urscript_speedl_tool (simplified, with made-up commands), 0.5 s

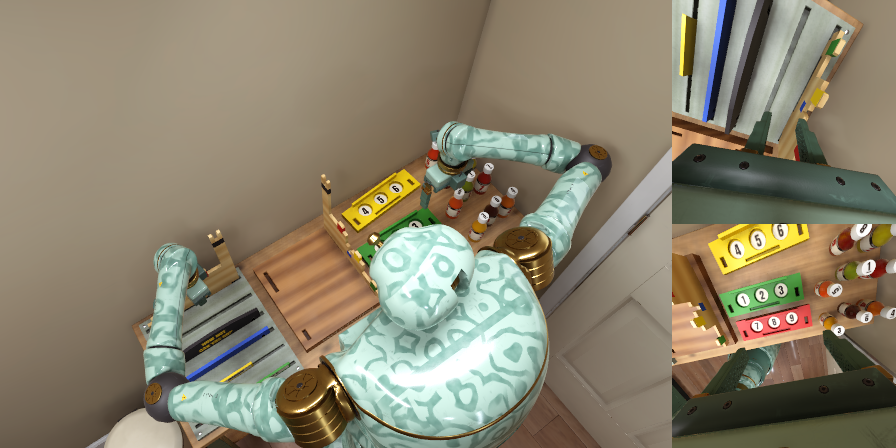R 258 1137 735, -1 100 -1, 83 1 56, 104. L -367 1260 511, -2 100 3, -70 -4 71, 35. Base. Camera 2168, -1 87 49, 100 1 0

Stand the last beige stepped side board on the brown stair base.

right: speedl(in_tool([0.000, -0.001, 0.000, 0.00, 0.00, 0.00]), a=5)
right: rq_move(14)
left: speedl(in_tool([0.062, 0.081, 0.007, -0.01, 0.00, 0.31]), a=5)
left: rq_move(174)
set_base([0.000, 0.000, 0.000])
